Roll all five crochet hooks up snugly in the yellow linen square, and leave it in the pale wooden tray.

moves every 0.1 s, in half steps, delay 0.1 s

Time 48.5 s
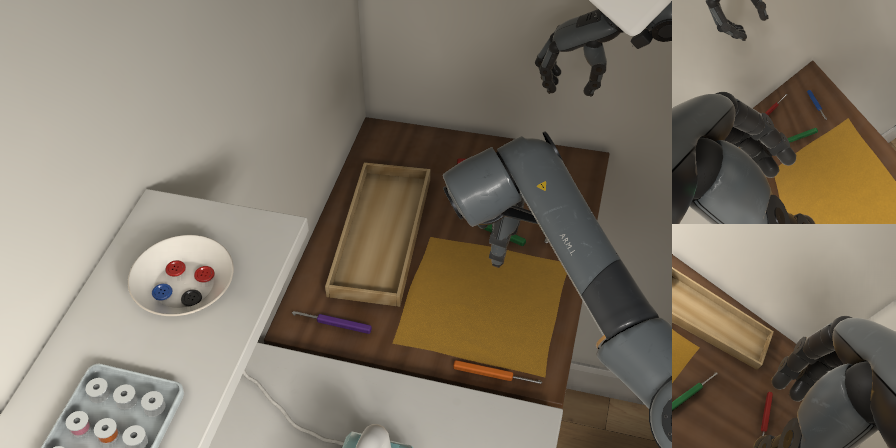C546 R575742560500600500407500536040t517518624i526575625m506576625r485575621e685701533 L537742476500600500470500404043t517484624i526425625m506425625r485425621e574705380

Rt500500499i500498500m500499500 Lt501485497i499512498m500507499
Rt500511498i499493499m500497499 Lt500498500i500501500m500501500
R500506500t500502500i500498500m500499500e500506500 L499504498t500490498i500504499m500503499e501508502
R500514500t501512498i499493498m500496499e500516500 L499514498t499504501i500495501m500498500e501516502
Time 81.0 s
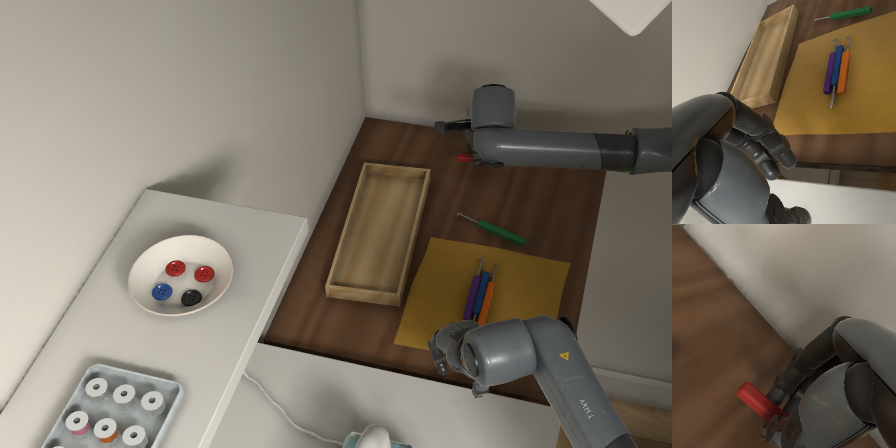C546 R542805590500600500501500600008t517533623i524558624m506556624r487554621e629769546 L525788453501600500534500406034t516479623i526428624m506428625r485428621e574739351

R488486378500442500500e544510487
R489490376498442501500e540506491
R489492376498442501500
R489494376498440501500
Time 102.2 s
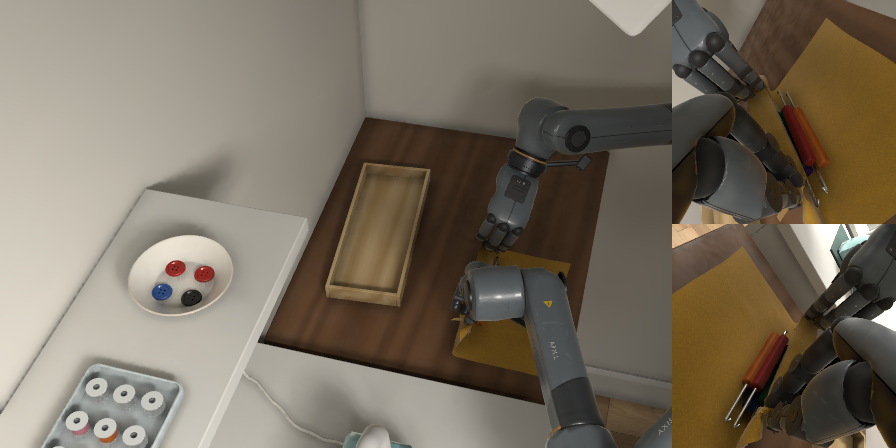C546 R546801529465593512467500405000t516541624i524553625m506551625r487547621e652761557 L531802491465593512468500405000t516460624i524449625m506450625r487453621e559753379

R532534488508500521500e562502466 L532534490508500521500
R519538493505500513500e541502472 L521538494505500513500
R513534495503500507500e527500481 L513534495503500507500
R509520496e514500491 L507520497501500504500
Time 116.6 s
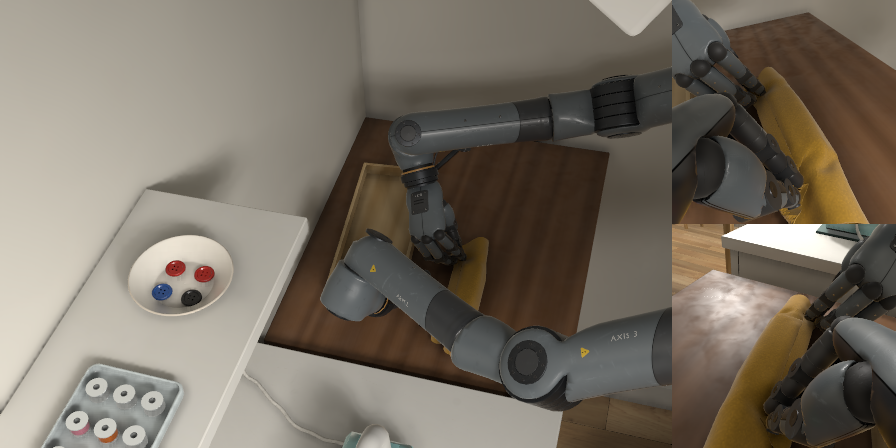C546 R528811534546588486470500405000t516540624i524549624m506550626r487547621e594748551 L516811497546588486470500404000t515459624i524448625m506448625r487452621e544743423

hold
hold
hold
hold
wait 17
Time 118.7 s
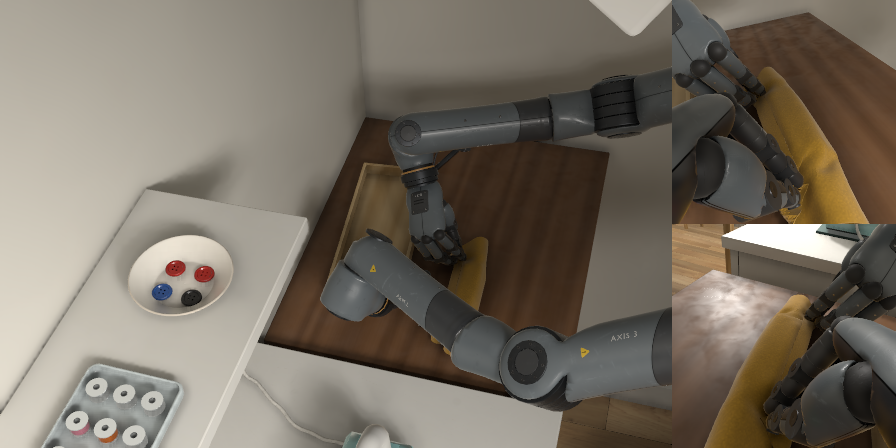C546 R528811534546588486470500405000t516540624i524549624m506550626r487547621e594748551 L516811497546588486470500404000t515459624i524448625m506448625r487452621e544743423

hold
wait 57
L500502500
R500502500t505530485i499487494m500494495r499508501 Lt506467483i498519491m500508495r500496501
Rt502499498i501512501m500516500r498524503 Lt503492495i500500498m500494498r499488501
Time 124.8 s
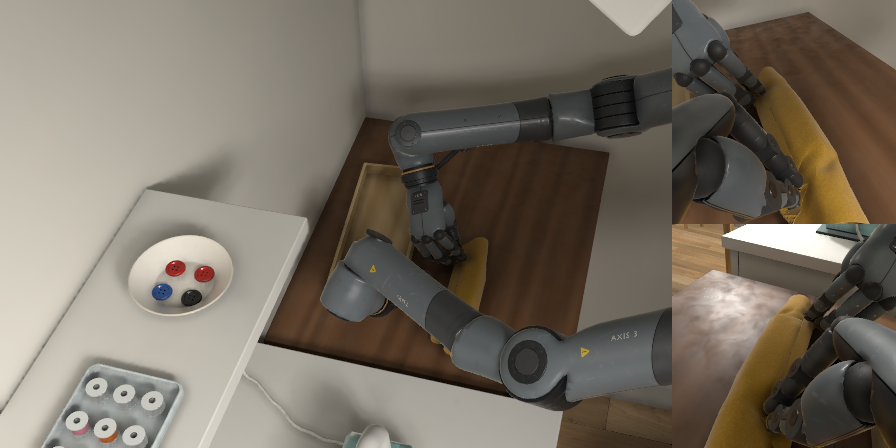C546 R528811534546588486470500405000t515540624i524549625m506550626r487547621e594748551 L516811497546588486470500404000t515459624i524448625m506448625r487452621e544743423

R500500500t501471501i503530502m500533500r497535502 Lt502515499i502483499m500487499r498479501
R500498500t501463501i503536500m500535500r497534500 L500498500t502521500i502481500m500483500r499484500
R500494500t500468500m500523499r498526498 L500492500t502523501i502481500m500485501r499489499
R494470500t500486498i501514498r498516497 L496478501t500511500i501492499m500492500r499492499
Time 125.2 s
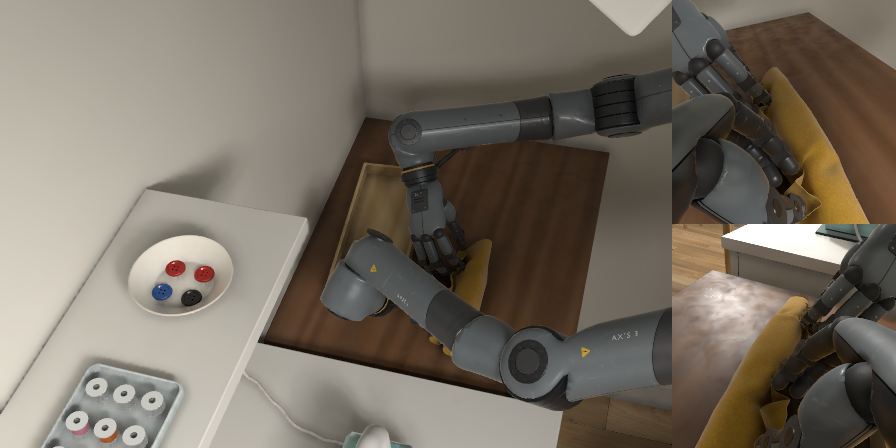C546 R528810534546588486470500405052t517513625i527580626m506584626r484581622e594748551 L516811497545588486470500404024t517473624i525432625m506433624r486433622e544743423

R487444501500502500500t500496499i500504499m500502499r499506499 L492460501t500502500i500498500r500495500
R490440495506520504500r500500501 L490450497500498500500i500501500
R497452486511538506500r500497501 L493450488500494504500
R507468478516554509500 L502456467498486511500
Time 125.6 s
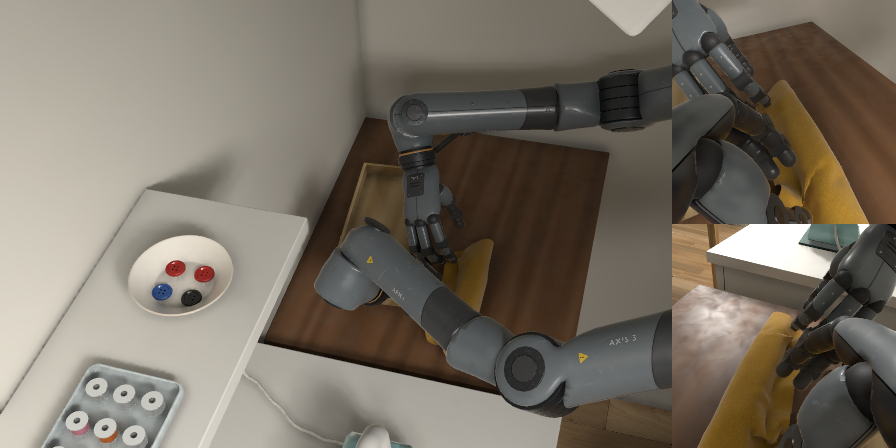C546 R525800534542589485461503408066t516505623i527588625m506588625r484590621e597748554 L514802497545588486472500404035t517479624i526428625m506428624r485427621e543742420

R511478472519562512500 L513464444498476518500r500501500
R512484470520564514500 L519470426500472522500e522510357
R511488468519564512500 L523472421500470523500
R511494468518564513500e578536485 L526476422500470523500
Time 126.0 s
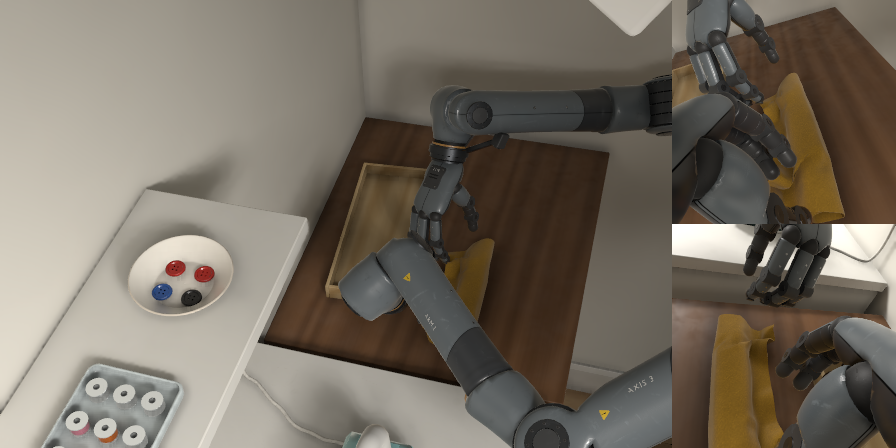C546 R527796528526595482424509436066t516505623i527588625m506588625r484588621e617756559 L516795485534594492489496401034t517479624i526428625m506428624r485428621e544744396

R509502469518564514500e568538472 L525478424500470523500
R509508469520564514500e557538459 L524480422500470523500
R509514467520562514500e547540448 L524484422500470523500
R508518465519562512500 L523486425498470522500
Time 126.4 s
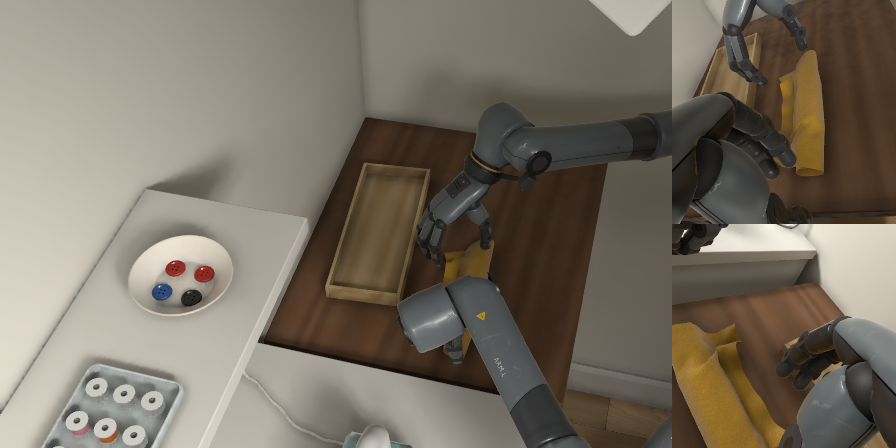C546 R528796522509599487402506480066t516505623i527588625m506588625r484588621e632764554 L521790468517599499514496401034t517479624i526428625m506428624r485428621e556742369

R509520467519562512500 L520488430500472522500
R507518474519552510500 L515492445500480517500
R505516479514538508500 L513496461498486511500
R502510489508520503500 L506498481498492507500
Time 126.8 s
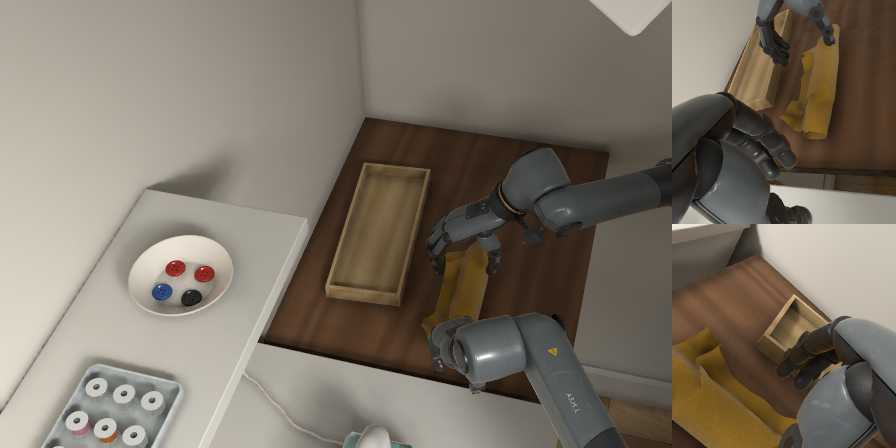C546 R529799516497600499402498521066t516505623i527588625m506588625r484588621e638772541 L524788454502600500532500405034t517479624i526428625m506428624r485428621e569735352

hold
hold
hold
hold
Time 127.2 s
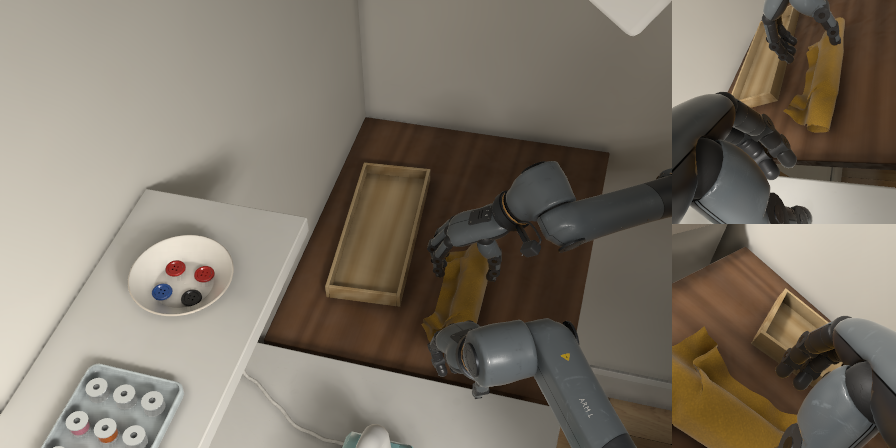C546 R529800515496600501404496527066t516505623i527588625m506588625r484588621e638773537 L525788453500600500534500406034t517479624i526428625m506428624r485428621e572734350

hold
R511518496500506500500
R519534493500510500500
R514542492
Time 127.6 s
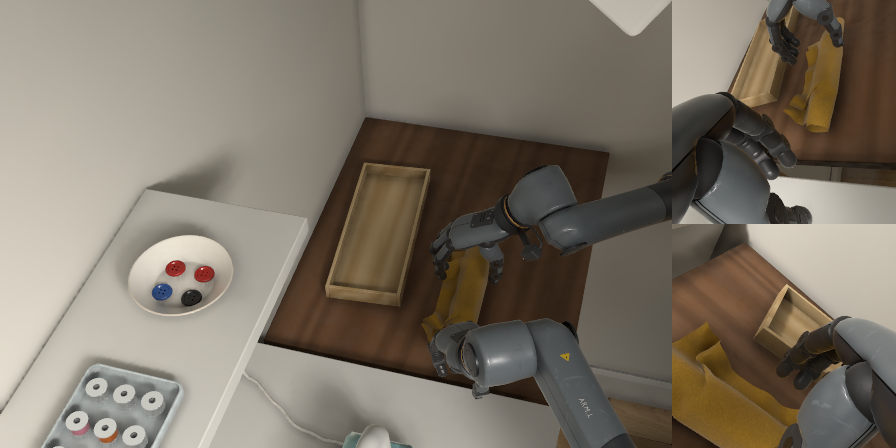C546 R531803515496600501405496530066t516505623i527588625m506588625r484588621e639774536 L525788453500600500534500406034t517479624i526428625m506428624r485428621e572734350

R505542496500502500500
R502542499
R501540502
R500524500
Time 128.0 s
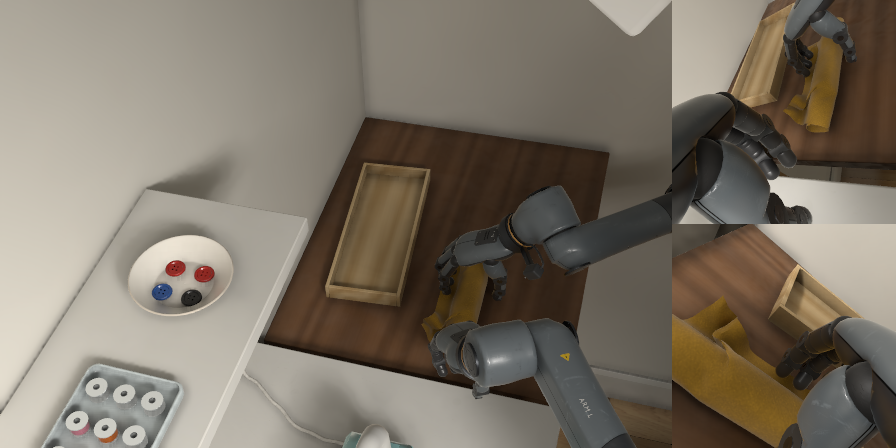C546 R532812514497600501405496531066t516505623i527588625m506588625r484588621e642774534 L525788453500600500534500406034t517479624i526428625m506428624r485428621e572734350

hold
hold
hold
R498502501t501503500i500497500m500497500r500498500
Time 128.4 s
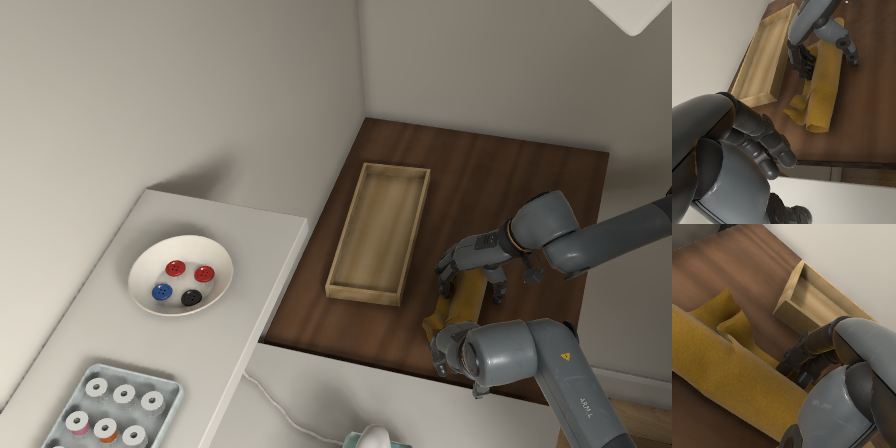C546 R532813514497600501405496531066t516505623i527588625m506588625r484588621e643774534 L525788453500600500534500406034t517479624i526428625m506428624r485428621e572734350

R496502501t501509500i499491500m500492500r501492500
R494502502500500500500t501502500i500499500m500499500r501494500
R494504502499500498500t501507500i500498500m500499500r501494500
Rt501511500i500496500m500498500r500496500
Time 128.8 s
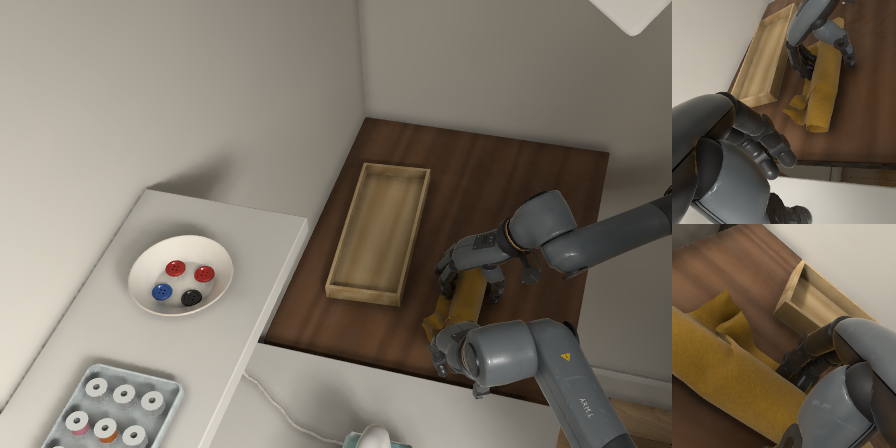C546 R531813514497600501405497531059t516508623i527583625m506584625r484582621e642774534 L525788453500600500534500406034t517479624i526428625m506428624r485428621e572734350

Rt501514500i499493500
Rm500497500r500498500
Rt501511499i500495499m500496499r500496500
Rt501509499i500495499m500495499r500495500
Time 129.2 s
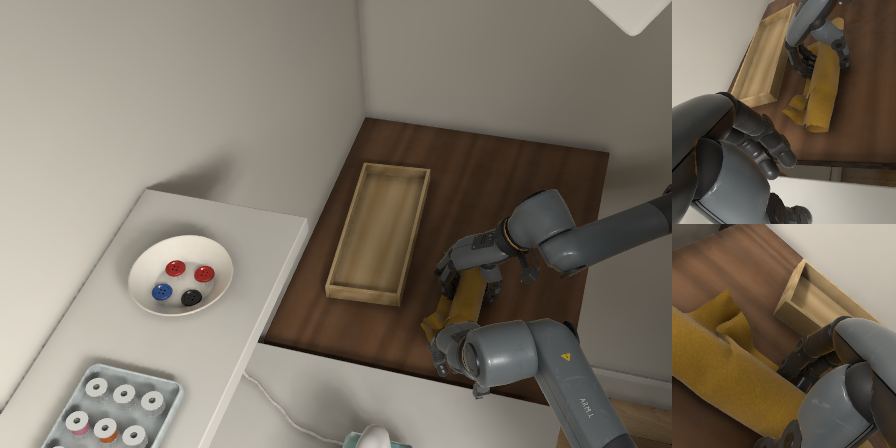C546 R531813514498600500405498531045t517517623i526577625m506581625r485578621e641774534 L525788453500600500534500406034t517479624i526428625m506428624r485428621e572734350

Rt501509499i500495500m500495500r500495500
Ri500495500m500496500r500496500
Rm500497500r500496500
R501502502t500506499m500497500r500496499
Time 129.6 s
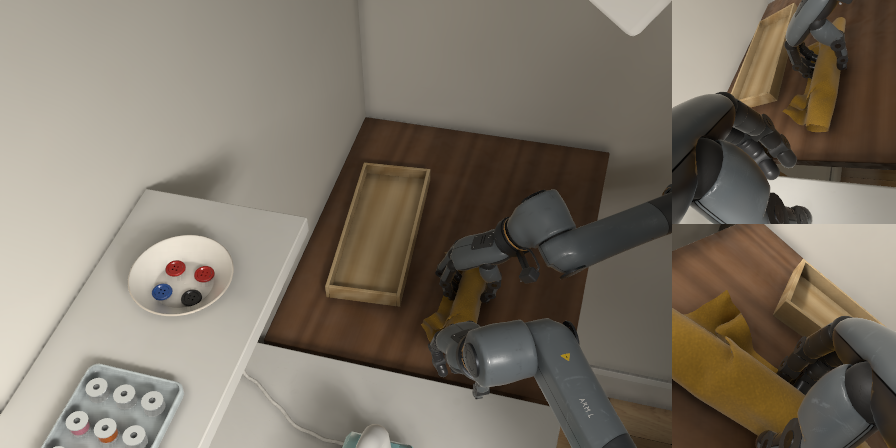C546 R531814514498600500405498531037t517521623i526574625m506575624r485573622e641774534 L525788453500600500534500406034t517479624i526428625m506428624r485428621e572734350

Ri500496499r500496499
hold
Ri500496500m500499500r500499500
Rr500499500
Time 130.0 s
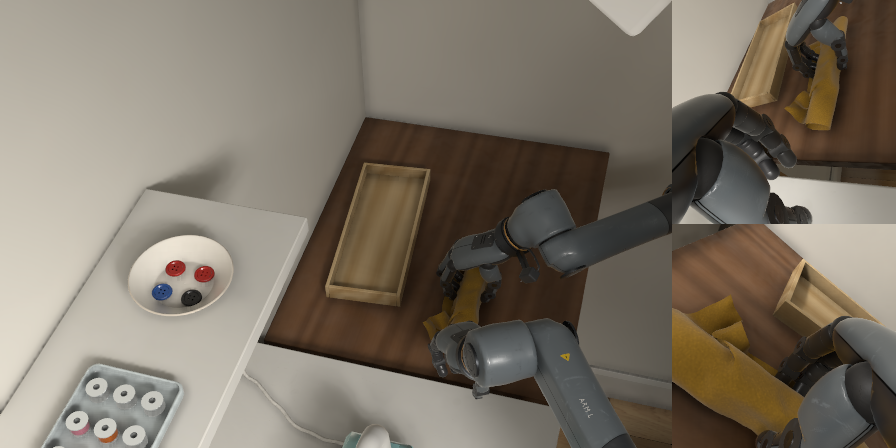C546 R531814514498600500405498531035t517521623i526573624m506573624r485571621e641774534 L525788453500600500534500406034t517479624i526428625m506428624r485428621e572734350

hold
Rm500498500
hold
hold
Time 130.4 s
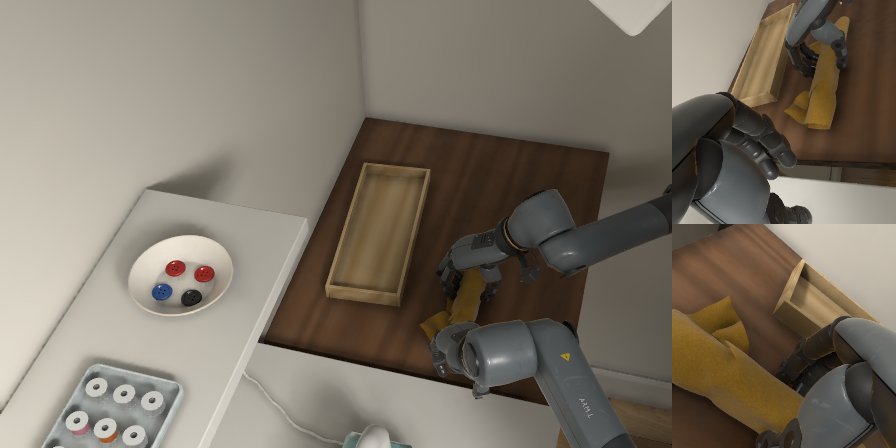C546 R531813514497600500405497531035t517521623i526573625m506573624r485572621e641774534 L525788453500600500534500406034t517479624i526428625m506428624r485428621e572734350

hold
hold
hold
hold
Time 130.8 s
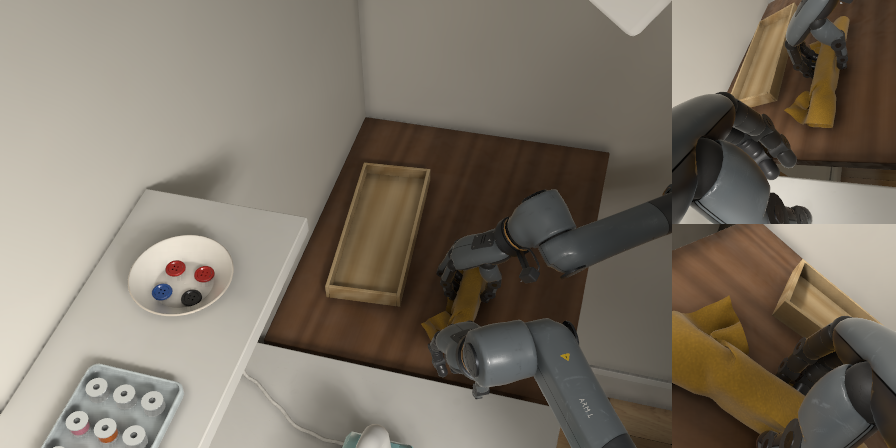C546 R531813514497600500405497531035t517521623i526573625m506573625r485572621e641774534 L525788453500600500534500406034t517479624i526428625m506428624r485428621e572734350

Ri500495499
hold
hold
hold
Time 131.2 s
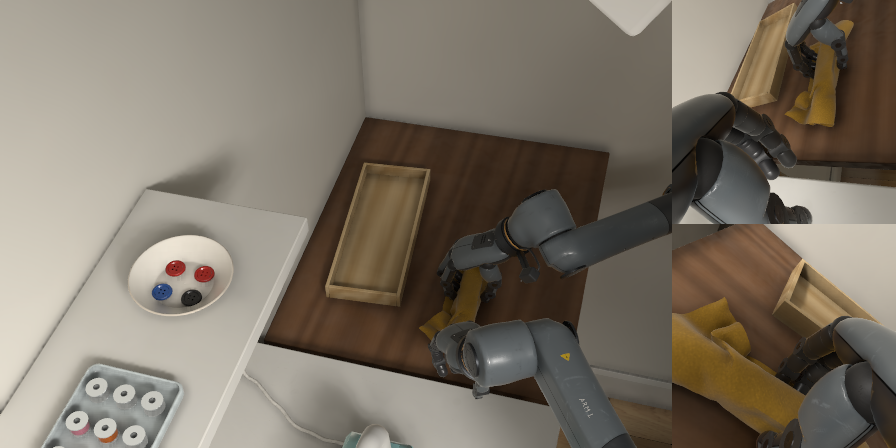C546 R531813514497600501405497531035t517521623i526573625m506573625r485571621e641774534 L525788453500600500534500406034t517479624i526428625m506428624r485428621e572734350

hold
hold
R500500500
hold
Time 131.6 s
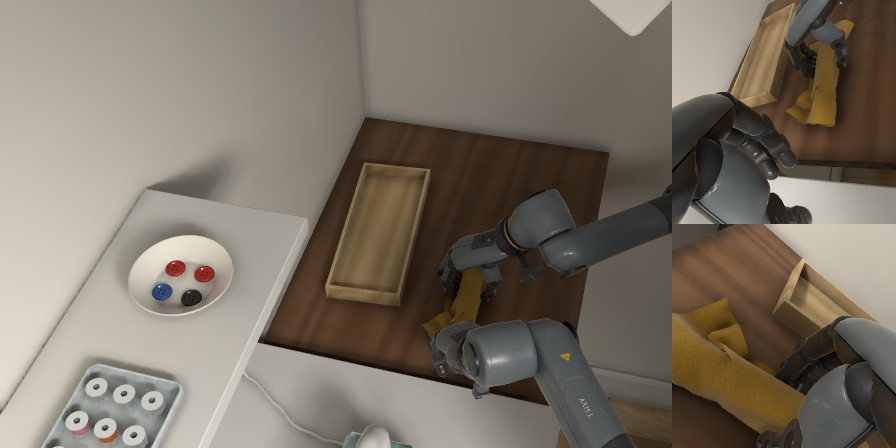C546 R531813514497600501405497531035t517521623i526573625m506573625r485571621e641774534 L525788453500600500534500406034t517479624i526428625m506428624r485428621e572734350

hold
hold
hold
R500494500
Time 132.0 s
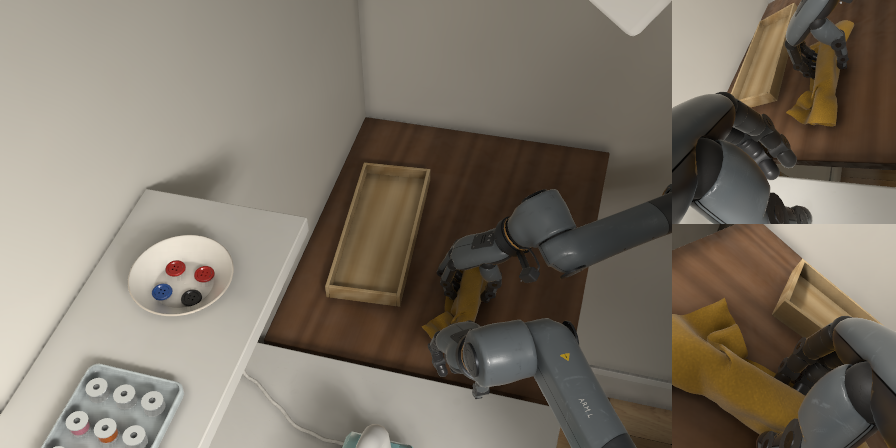C546 R531813514498600501405497531035t517521623i526573625m506573625r485571621e641774534 L525788453500600500534500406034t517479624i526428625m506428624r485428621e572734350

R500486500
R500480500
R500480500
hold
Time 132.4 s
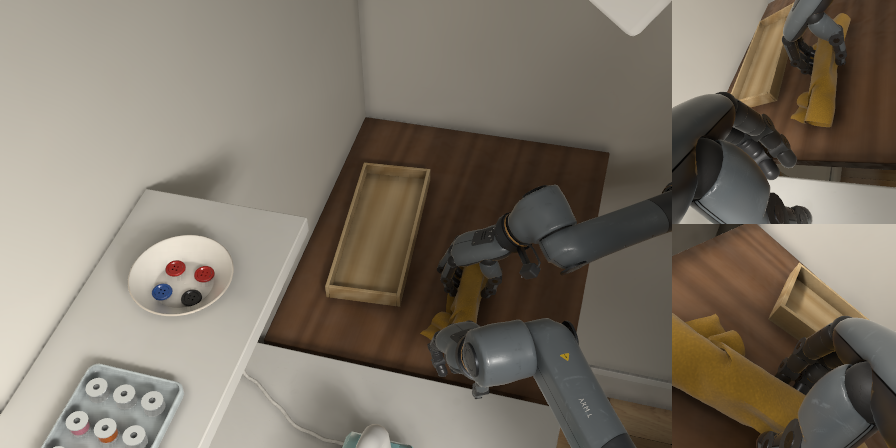C546 R531811514498600500405498531035t517521623i526573625m506573625r485571621e641774534 L525788453500600500534500406034t517479624i526428625m506428624r485428621e572734350

hold
hold
hold
R500498500
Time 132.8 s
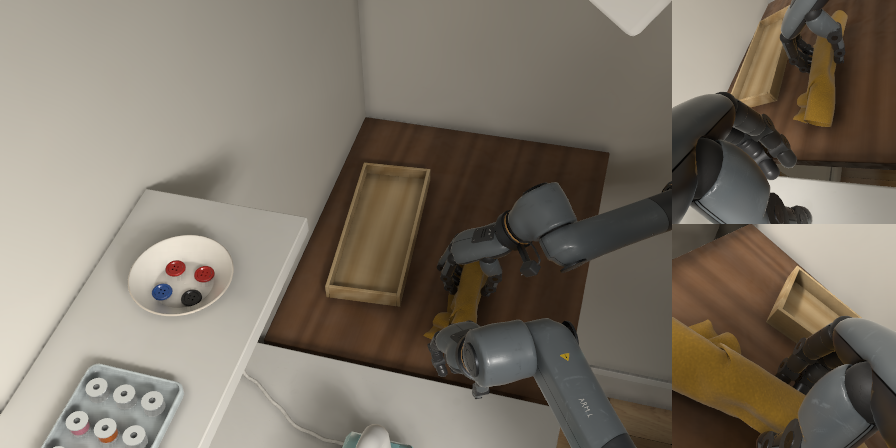C546 R531810514498600500405498531035t517521623i526573625m506573625r485571621e641774534 L525788453500600500534500406034t517479624i526428625m506428624r485428621e572734350

R499492503
R496472506
R489456515
R474450533500498500500e469490525
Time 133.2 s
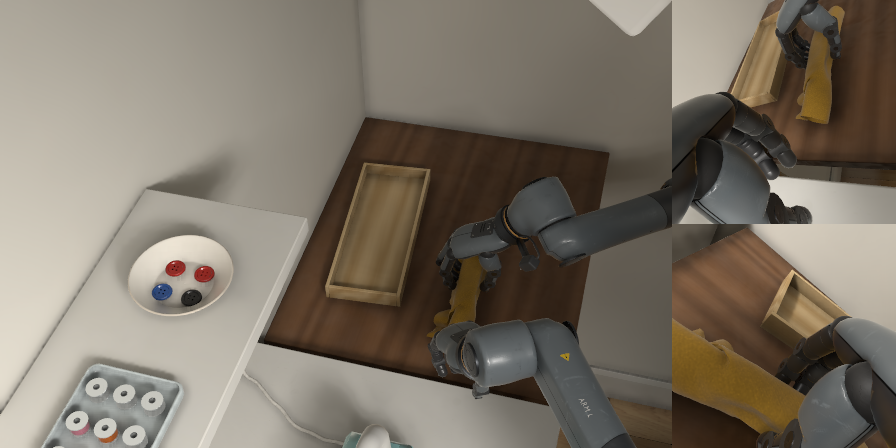C546 R531806515497600500405497531035t517521623i526573625m506573625r485571621e640774535 L525788453500600500534500406034t517479624i526428625m506428624r485428621e572734350

R462454553501496497500
R456460564501494497500
R453470567499494498500 L500500500
R452480570
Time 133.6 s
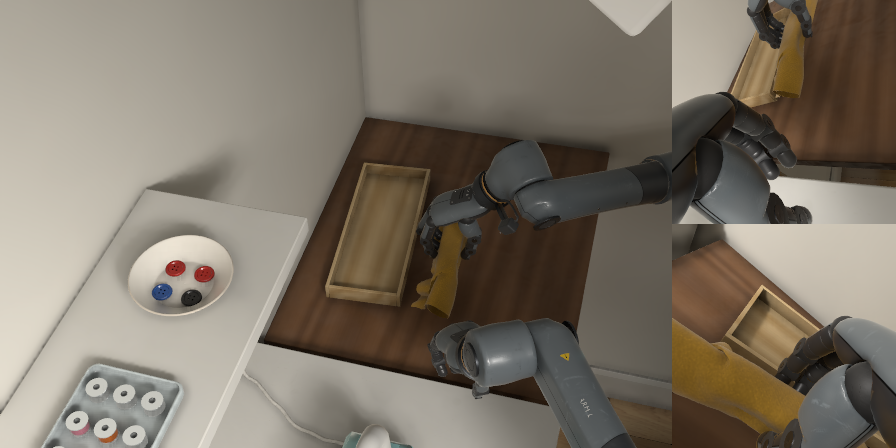C546 R522797527499600501404499528035t517521623i526573625m506573625r485571621e633772540 L525788453500600500534500406034t517479624i526428625m506428624r485428621e572734350

R448488571500496500500
R447494574500494500500
R448498576500494500500
R450506571500496500500
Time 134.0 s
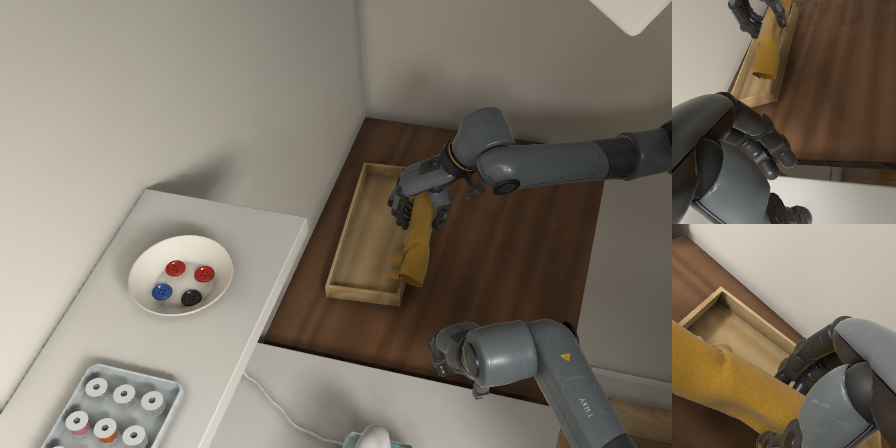C546 R511795542500600500403500524035t517521623i526573625m506573625r485571621e623767547 L525788453500600500534500406034t517479624i526428625m506428624r485428621e572734350

R453516561500498500500
R459536539500498500500
R465552520499500498500
R469554508499500492500
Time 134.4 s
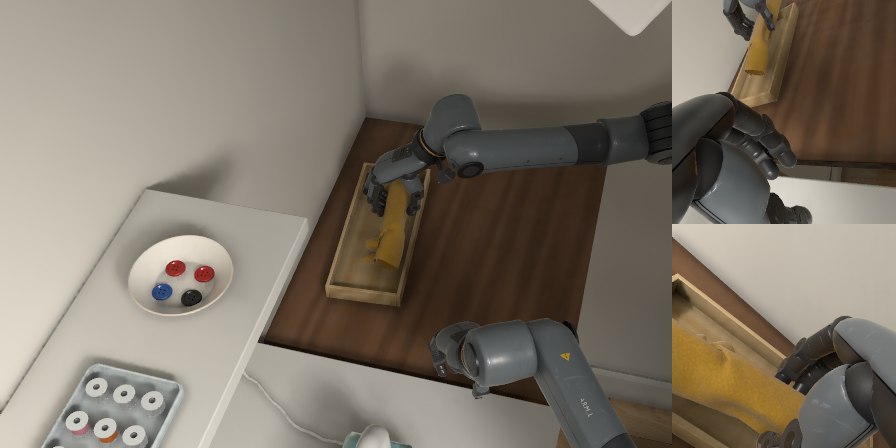C546 R501800553501600499403501522035t517521623i526573625m506573625r485571621e615763550 L525788453500600500534500406034t517479624i526428625m506428624r485428621e572734350

R470546505498500488500
R475538503497500486500
R484528504498500488500
R492514501
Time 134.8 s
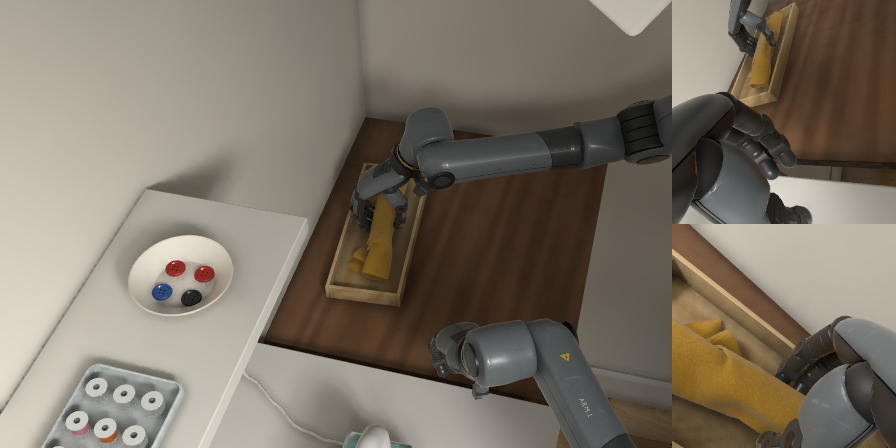C546 R496810554511599497403511522035t517521623i526573625m506573625r485571621e605759547 L525788453500600500534500406034t517479624i526428625m506428624r485428621e572734350

hold
R502500499
hold
hold
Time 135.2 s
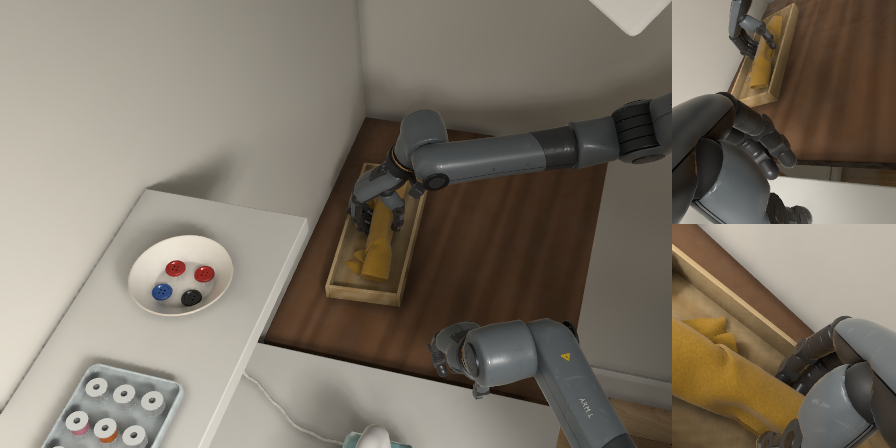C546 R495811555512599497403512522035t517521623i526572625m506573625r485571621e603758546 L525788453500600500534500406034t517479624i526428625m506428624r485428621e572734350

hold
hold
hold
Rt501505500i500497500
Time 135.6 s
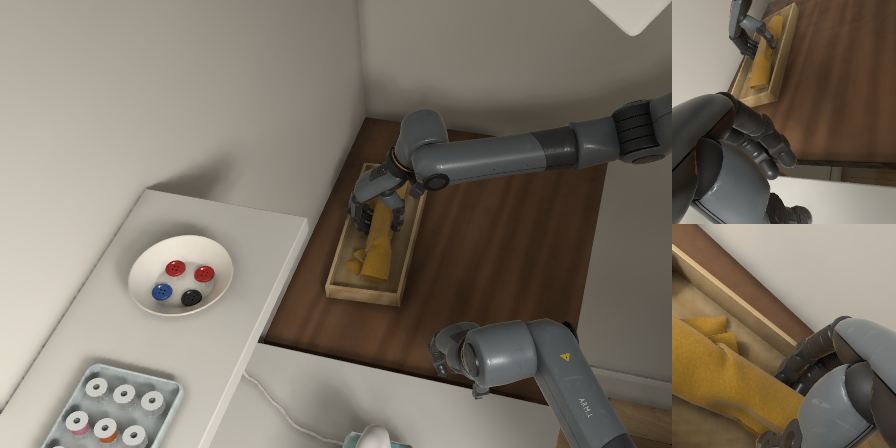C546 R495811555512599497403512522035t517521623i526572625m506572625r485571621e603758546 L525788453500600500534500406034t517479624i526428625m506428624r485428621e572734350

R500502500t500499500i500502500m500504500r500504500
Rt500492500i501509500m500509500r499507500
Rt500489500i501511500m500511500r499512500
R500498500t500490500i501511500
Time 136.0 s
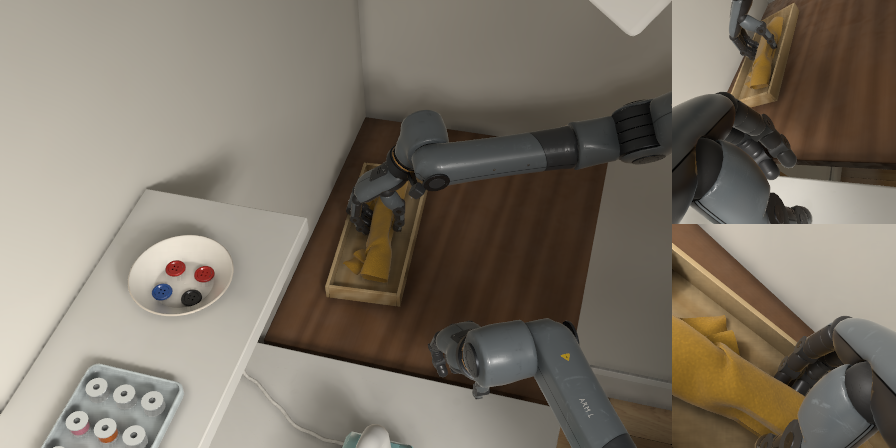C546 R495811555512599497403512522044t517517623i526577625m506578625r485576621e603758546 L525788453500600500534500406034t517479624i526428625m506428624r485428621e572734350

R500496500i501508500m500505500
R500484500t500498500i501505500m500502500
R500470500i500501500
R500464500i500498500
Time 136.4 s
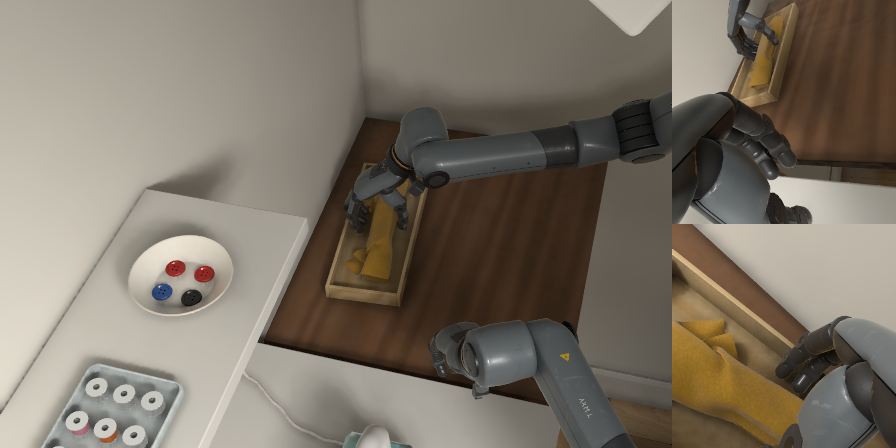C546 R495809555512599497403512522060t516509623i527587625m506585625r484584621e603758546 L525788453500600500534500406034t517479624i526428625m506428624r485428621e572734350

R500462500
R500448500
R504434499i500499500
R522430491501502502500
